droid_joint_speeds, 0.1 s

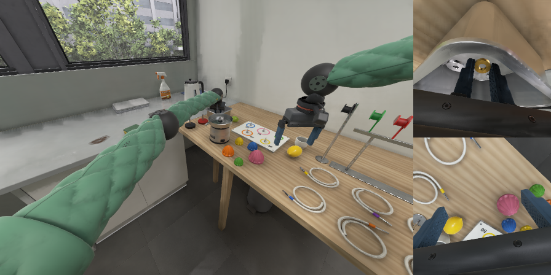R joints -18 131 22 131 120 -65 49, 556 -320 198, 0 0 -100, 0 100 0, 110. L joints 87 -4 -88 27 -104 59 -159, 1165 -98 35, 50 -13 -86, 24 97 0, 23. Torso joints 615. Camera 153 -6 492, 83 0 -56, 0 -100 0

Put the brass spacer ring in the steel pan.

[0.00, 0.00, 0.00, 0.00, 0.00, 0.00, 0.00, 0.00, -0.04, -0.05, 0.00, -0.11, 0.01, -0.05, -0.06, 1.00, 0.000]
